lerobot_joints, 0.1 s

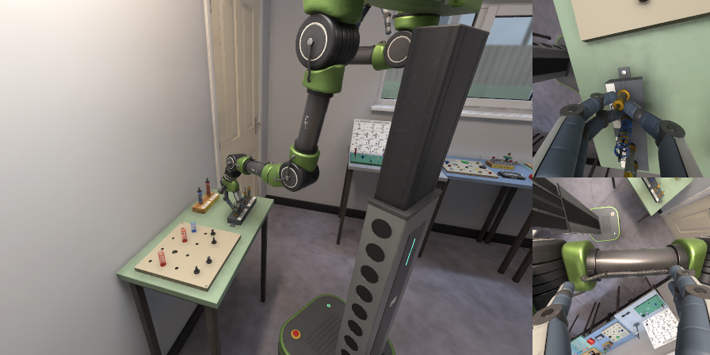R joints 3 81 130 2 110 -1, 250 -232 1642, 0 0 -100, 100 0 0, 126, tips 0 -75 146, 12 74 147, -12 74 147. L joints 4 3 83 -10 -58 -160, 501 258 903, -18 -7 -98, 92 35 -19, 3, tips 0 11 145, 12 -14 148, -12 -5 144. Torso joints 833. Base. Camera -365 775 1537, 70 -57 -43, -63 -78 2
{"right_j1.pos": 2.7, "right_j2.pos": 80.7, "right_j3.pos": 129.7, "right_j4.pos": 1.8, "right_j5.pos": 109.7, "right_j6.pos": -1.4, "right_grip.pos": 100, "right_thumb_x.pos": 0.0, "right_thumb_y.pos": -74.8, "right_thumb_z.pos": 145.6, "right_index_x.pos": 11.5, "right_index_y.pos": 73.6, "right_index_z.pos": 146.7, "right_middle_x.pos": -11.5, "right_middle_y.pos": 73.6, "right_middle_z.pos": 146.7, "left_j1.pos": 4.0, "left_j2.pos": 2.7, "left_j3.pos": 82.7, "left_j4.pos": -9.5, "left_j5.pos": -57.9, "left_j6.pos": -160.1, "left_grip.pos": 3, "left_thumb_x.pos": 0.0, "left_thumb_y.pos": 11.1, "left_thumb_z.pos": 144.7, "left_index_x.pos": 11.5, "left_index_y.pos": -14.0, "left_index_z.pos": 148.2, "left_middle_x.pos": -11.5, "left_middle_y.pos": -4.8, "left_middle_z.pos": 144.5, "t1.pos": 832.7, "forward.pos": 0.0, "left.pos": 0.0, "turn_left.pos": 0.0}

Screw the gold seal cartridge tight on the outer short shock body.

{"right_j1.pos": 2.6, "right_j2.pos": 80.7, "right_j3.pos": 129.7, "right_j4.pos": 1.8, "right_j5.pos": 109.7, "right_j6.pos": -1.4, "right_grip.pos": 100, "right_thumb_x.pos": 0.0, "right_thumb_y.pos": -74.8, "right_thumb_z.pos": 145.6, "right_index_x.pos": 11.5, "right_index_y.pos": 73.6, "right_index_z.pos": 146.8, "right_middle_x.pos": -11.5, "right_middle_y.pos": 73.6, "right_middle_z.pos": 146.8, "left_j1.pos": 4.7, "left_j2.pos": 2.5, "left_j3.pos": 83.0, "left_j4.pos": -5.7, "left_j5.pos": -56.9, "left_j6.pos": -167.4, "left_grip.pos": 5, "left_thumb_x.pos": 0.0, "left_thumb_y.pos": 13.1, "left_thumb_z.pos": 144.7, "left_index_x.pos": 11.5, "left_index_y.pos": -14.0, "left_index_z.pos": 147.2, "left_middle_x.pos": -11.5, "left_middle_y.pos": -9.8, "left_middle_z.pos": 145.5, "t1.pos": 832.7, "forward.pos": 0.0, "left.pos": -0.1, "turn_left.pos": 0.0}
